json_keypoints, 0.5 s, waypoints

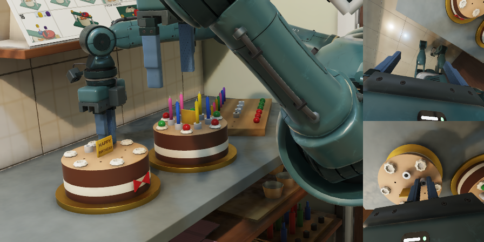R 560 -35 99, 0 0 -100, -4 -100 0, 17. L 307 173 287, 0 0 -100, 0 -100 0, 110. Base. Camera -16 891 427, 39 -88 -27, -92 -38 -6
{"right": {"points": [560.3, -34.5, 219.4, 560.8, -16.0, 99.4, 559.5, -53.0, 99.4]}, "left": {"points": [307.2, 172.8, 407.4, 307.2, 107.8, 287.4, 307.3, 237.8, 287.4]}, "base": [0.0, 0.0, 0.000]}

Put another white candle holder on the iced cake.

{"right": {"points": [560.1, -35.2, 216.2, 561.0, -9.3, 96.2, 559.0, -61.2, 96.2]}, "base": [-0.1, -0.1, 0.000]}
